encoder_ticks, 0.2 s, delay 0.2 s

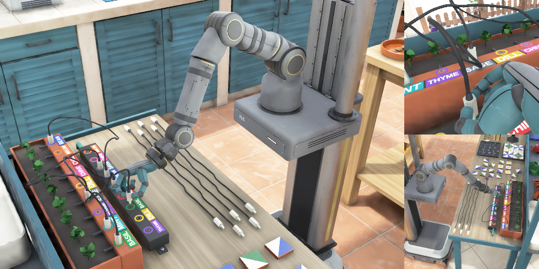R joints 3 52 15 98 9 -31 47, 653 125 70, 51 62 -59, 77 -63 0, 3, tips 15 27 90, 16 49 91, 6 38 52. Torso joints 574. Base. Camera 954 982 841, -44 -72 -54, -85 52 0
2083,2636,2221,3160,2150,1695,2588,3,15,27,90,16,49,91,6,38,52,574,0,0,2048

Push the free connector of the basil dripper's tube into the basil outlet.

2071,2650,2211,3151,2160,1689,2575,0,15,33,88,17,43,88,6,38,52,574,0,0,2048
